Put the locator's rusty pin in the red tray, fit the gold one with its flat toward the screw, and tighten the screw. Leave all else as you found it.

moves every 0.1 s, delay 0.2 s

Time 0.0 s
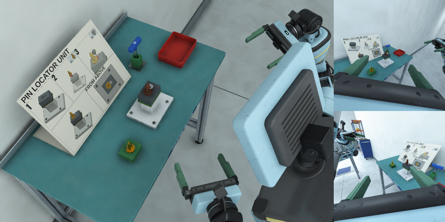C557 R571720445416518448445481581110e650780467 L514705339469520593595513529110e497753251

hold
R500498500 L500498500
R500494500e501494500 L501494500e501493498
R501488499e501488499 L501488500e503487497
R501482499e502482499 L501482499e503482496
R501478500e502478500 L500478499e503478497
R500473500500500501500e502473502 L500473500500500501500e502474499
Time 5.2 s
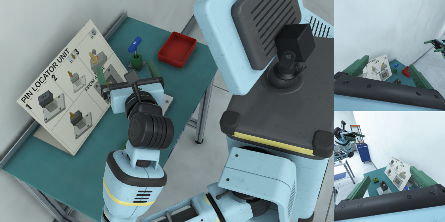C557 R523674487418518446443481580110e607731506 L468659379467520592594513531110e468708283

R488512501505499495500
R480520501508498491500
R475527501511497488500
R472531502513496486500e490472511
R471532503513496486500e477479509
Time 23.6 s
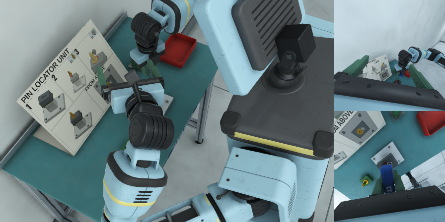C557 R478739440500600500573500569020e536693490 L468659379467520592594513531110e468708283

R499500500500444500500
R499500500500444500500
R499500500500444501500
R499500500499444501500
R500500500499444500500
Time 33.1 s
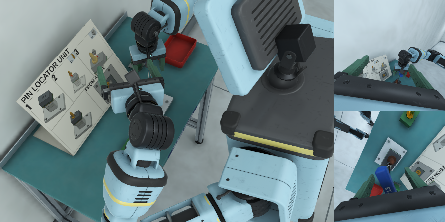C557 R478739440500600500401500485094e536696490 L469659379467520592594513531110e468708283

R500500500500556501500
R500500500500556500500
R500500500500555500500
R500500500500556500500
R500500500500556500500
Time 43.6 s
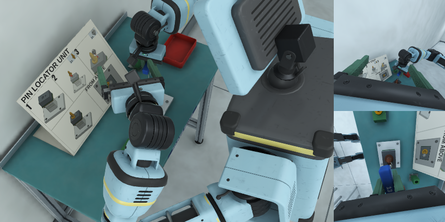C557 R478738440500600500403500523020e536695490 L469659379467520592594513531110e468708283

R499500500500455500500
R499500500500463500500
R499500500500478501500
R500500500500492501500
hold
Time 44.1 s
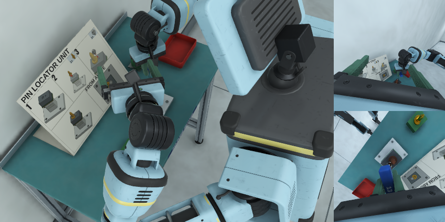C557 R478738440500600500416500446020e535695490 L469659379467520592594513531110e468708283

hold
R499494500 L500505504497501500460
R500487502 L501512509494502500460
R501483511500503500500 L503520516490504500460
R501485521500507500500 L504528521485506500471
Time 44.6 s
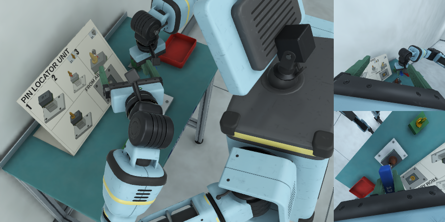C557 R478736440500600500417500445020e535695490 L469661380468522592595514529096e467708284

R497493527500513500500 L505532524483507500500
R492503529500518500500 L505532524483507500500
R489508529500519500500e507500506 L505533524483507500500
R488508529500519500500 L505533523483507500500
R489507529500519500500 L505532523483507501500
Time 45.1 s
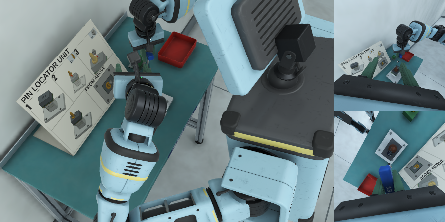C557 R476733452500600500407500464020e539693493 L471676392479547585597520514060e464705293

R490509528501519500500 L505532523483507501500
R489508529501520501500 L504532523483507500500
R489508529500520501500 L504532522483507500500
R489508529500519500500 L504532522483507500500
R489509529500519500500 L504531522483506500500
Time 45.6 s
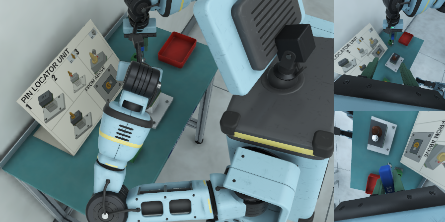C557 R470737468500600500400500500020e541694495 L473694405489572568598521494060e461703309

R489508528501519500500 L504531522483506501500
R489509528501519500500 L504530522483507501500
R489513529500518500500 L505531522483507500500
R490520529500515501500 L504530521483507500500
R492527525501509501500 L504530521483507501500e508488534
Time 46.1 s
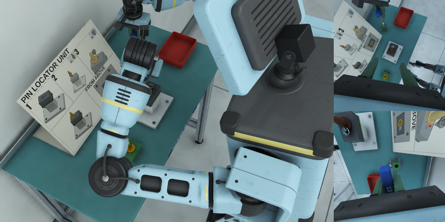C557 R464742484500600500406500535020e540696494 L475711417496590543595516475060e461700327

R494530519 L504530522483507501500e510486534
R496525510 L503532522484506500500e514493538
R499517503500500500500 L504533523485506500500e516495538
R500507500 L504535523488505501500e517494534
R501503500 L503535522491504501500
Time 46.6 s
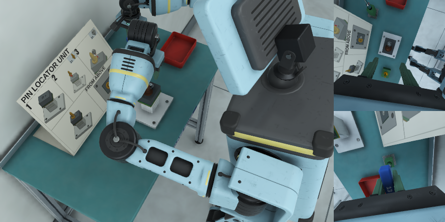C557 R461756494500600500411500546020e538702492 L477730430500600510591504458060e468695351

L502533520495502500500
L502532517498501500500
L502525513
L501515508
L501507504
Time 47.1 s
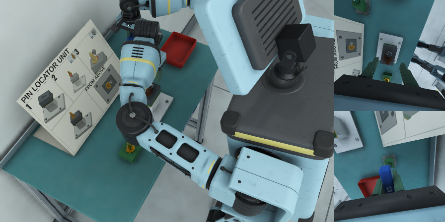C557 R461757494500600500411500546020e538703492 L478746439500600500589500454060e474698362

L500502501500500500500
hold
hold
L500505500500500500478
R500500501 L500510499500499500500
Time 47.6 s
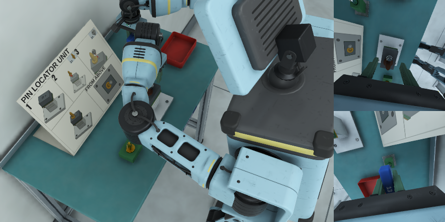C557 R461757494500600500411500546020e538702492 L479749441500600500589500454060e476700364

R500502501 L500516499
R500504500 L499519499500499500500
R500505499 L500518499
R500504500 L500513499
R500502500 L500510500
